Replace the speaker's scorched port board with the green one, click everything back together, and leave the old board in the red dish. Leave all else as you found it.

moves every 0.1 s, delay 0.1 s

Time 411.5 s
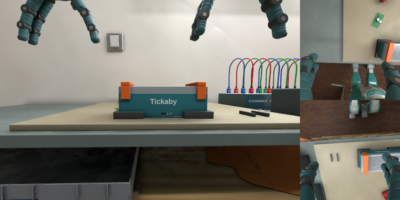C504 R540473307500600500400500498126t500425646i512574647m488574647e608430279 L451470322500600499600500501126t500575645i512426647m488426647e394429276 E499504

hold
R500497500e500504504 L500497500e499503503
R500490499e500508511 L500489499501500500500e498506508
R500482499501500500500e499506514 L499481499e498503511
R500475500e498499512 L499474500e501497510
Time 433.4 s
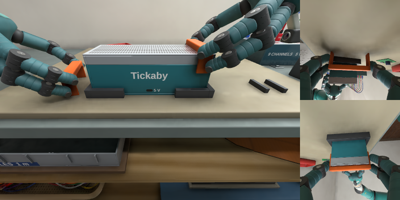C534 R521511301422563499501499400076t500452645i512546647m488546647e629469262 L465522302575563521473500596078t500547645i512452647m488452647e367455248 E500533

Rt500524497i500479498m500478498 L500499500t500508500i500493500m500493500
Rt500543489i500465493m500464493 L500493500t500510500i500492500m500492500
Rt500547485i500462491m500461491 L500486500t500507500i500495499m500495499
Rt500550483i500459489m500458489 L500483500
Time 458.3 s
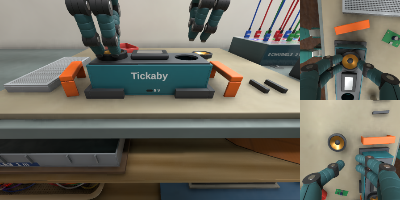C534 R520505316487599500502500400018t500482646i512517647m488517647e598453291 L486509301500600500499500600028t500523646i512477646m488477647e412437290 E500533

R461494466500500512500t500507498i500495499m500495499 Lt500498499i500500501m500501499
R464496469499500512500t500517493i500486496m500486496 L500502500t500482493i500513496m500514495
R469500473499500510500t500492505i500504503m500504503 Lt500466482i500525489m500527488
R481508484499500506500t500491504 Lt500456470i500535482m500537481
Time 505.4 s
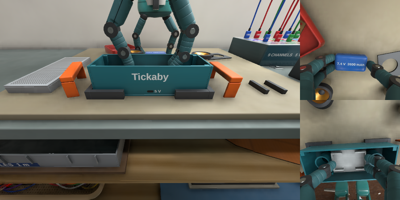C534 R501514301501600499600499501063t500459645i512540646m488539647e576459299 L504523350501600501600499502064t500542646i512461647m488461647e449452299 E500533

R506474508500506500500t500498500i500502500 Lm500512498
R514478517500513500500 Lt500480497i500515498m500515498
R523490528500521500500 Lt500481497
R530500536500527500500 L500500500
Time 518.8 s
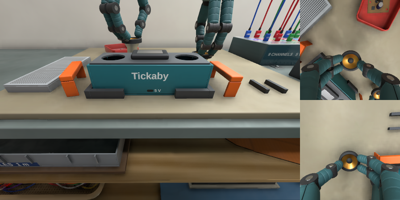C534 R532514327501600500502500400028t500477645i512522647m488522647e598458291 L489506327500600501558500581028t500523645i512478647m488478647e424428291 E500533

L495483455500469501500t500478491i500517494m500517494
L495485456500469501500
L495493459500471501500
L495503465500474501500
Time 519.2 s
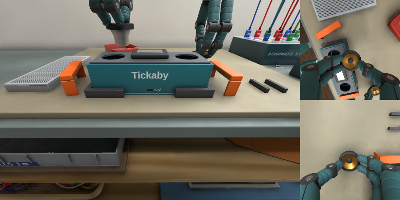C534 R532514327501600500503500400028t500477645i512522647m488522647e598456291 L487499309498600502518499598028t500523645i512477647m488478647e419418284 E500533

L498514479499484500500
L499520493e504502503
L500515499e504504504
L500506500
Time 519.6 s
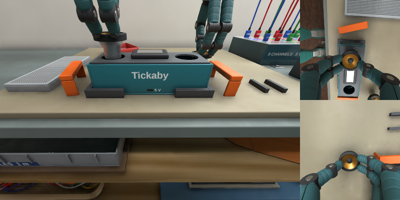C534 R532514327501600500502500400028t500477645i512522647m488522647e598456291 L486505301498600501498499600028t500523645i512477647m488478647e420418283 E500533

hold
hold
L500503503500500499500
L500506504
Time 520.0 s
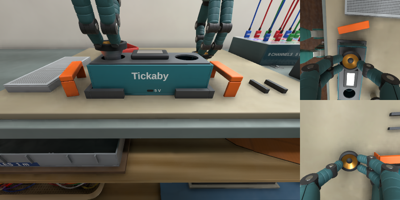C534 R532514327501600500502500400028t500477645i512522647m488522647e598456291 L486506301498600501499499600028t500523645i512477647m488478647e419419284 E500533

L500507503500500499500
L500506501
L500506500
L500506499
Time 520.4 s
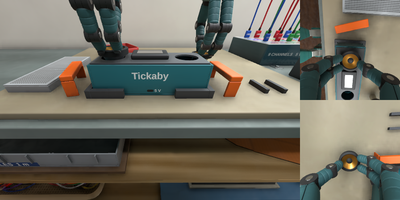C534 R532514327501600500502500400028t500477645i512522647m488522647e598456291 L486508302499600501499499600028t500523645i512477647m488478647e419420285 E500533

hold
L500506500
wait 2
L500499499
L500492499
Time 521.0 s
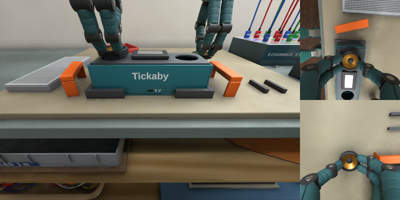C534 R532514327501600500503500400028t500477645i512522647m488522647e598456291 L486508302499600501499499600028t500522645i512477647m488478647e419420285 E500533

L500491500499500500500
L500495500
hold
hold
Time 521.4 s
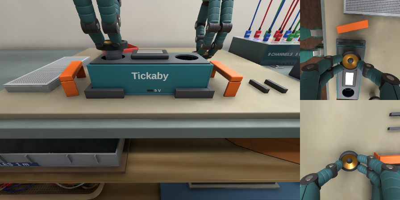C534 R532514327501600500502500400028t500477645i512523647m488522647e598456291 L486506302499600500498500600028t500522645i512477647m488478647e419419284 E500533

L499503500
L499506500
L499507500
L500507500
L500506500
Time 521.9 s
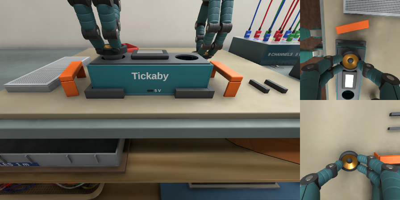C534 R532514327501600500502500400028t500477645i512523647m488522647e598456291 L486508302499600500498500600028t500522645i512477647m488478647e419420285 E500533

L500505500
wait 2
L500504500
L500506500
L500512500
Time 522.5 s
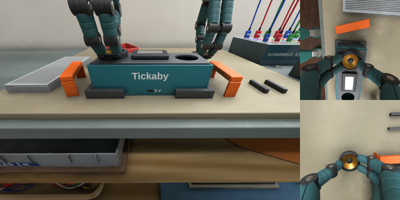C534 R532515327501600500502500400028t500477645i512523647m488522647e598456291 L486509302499600500499500600028t500523645i512477647m488478647e419421285 E500533

L500517500
L500517500
L500515500
L500510500
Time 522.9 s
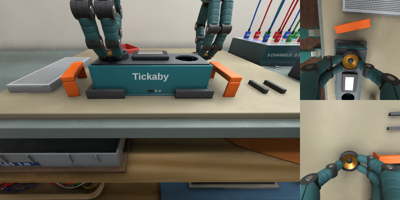C534 R532515327501600500502500400028t500477645i512523647m488522647e598457292 L486510302500600501498499600028t500523645i512477646m488478646e419421286 E500533

L500504500
L500499500e501498499
L500496500e502496498
L500495500e501496498
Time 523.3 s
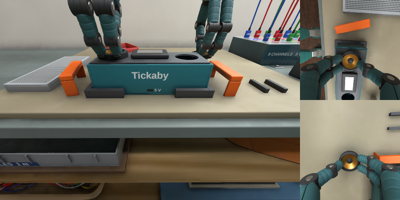C534 R532514327501600500503500400028t500478645i512523647m488523647e597456291 L486509302499600500498500600028t500523645i512477646m488478647e419420285 E500533

hold
hold
hold
L500502500
L500504500
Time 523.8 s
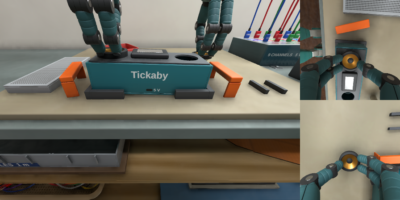C534 R532515327501600500502500400028t500478645i512523647m488523647e598456291 L486509302499600500498500600028t500523645i512477646m488478647e419420285 E500533

L500504500
hold
hold
R500488500 Lt500482494i500514496m500513496
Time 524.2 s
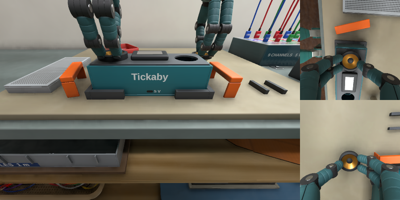C534 R532515327501600500502500400028t500478645i512523647m488523647e598456291 L486510302499600500499500600028t500523645i512477646m488478647e419421285 E500533

R499476500 L500500500t500500499i500498500m500497500
R497470496 Lt500521501i500480501m500479501
R493472489 L500498500500501500500t500528500i500473500m500473500
R485477477500501500500 L498491501500503500500t500530499i500475499m500476499
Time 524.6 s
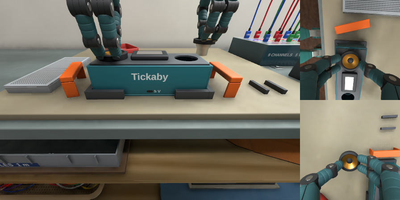C534 R531504325501600500502500400028t500478645i512523647m488523647e597451291 L486510302499600500499500600059t500538646i512462648m488462648e419421285 E500533

R478483466 L494485502500507500500t500514499i500487499m500488499
R475487460 L484492506500518500500t500504500
R475489461 L475503510500529500500i500499500
R476497464 L471510513500535500500
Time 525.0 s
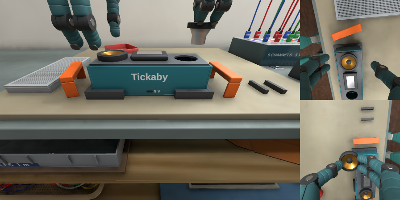C534 R521498309501600501502501400028t500478645i512523647m488523647e593447292 L480507304499600500524500597084t500552645i512450647m488451647e412422283 E500533

R480507469 L470511513500537500500e476512494
R488517481 L470511513501537500500e477512493
R496521493 L471510513501537500500
R500515499 L470510513501537501500
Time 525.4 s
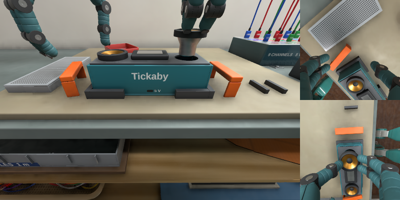C534 R516503301501600501502501400028t500478645i512523647m488523647e590449294 L467511310500600500571500570084t500551645i512450647m488451647e401428280 E500533

R500507500 L470511513500537501500
L470510513500537500500
L471510512500536500500
L475508510500531500500e486506491
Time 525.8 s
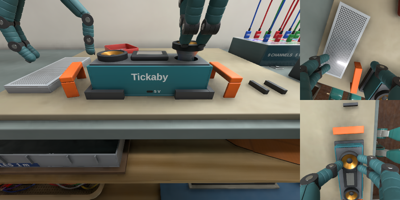C534 R515505301501600500502500400028t500478645i512523647m488523647e590450294 L454516315500600500597500524084t500551645i512450647m488451647e393434276 E500533

L482506508500524500500
L490503505501513500500
hold
hold
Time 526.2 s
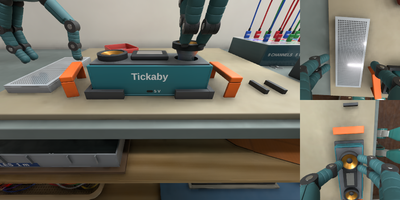C534 R516505301501600500502500400028t500478645i512523647m488523647e590450294 L449517317500600500600500502084t500551645i512450647m488451647e390435275 E500533

hold
R501504501 L501510501
R501507501500501499500 L501519501
R500508501 L500519501499500500500
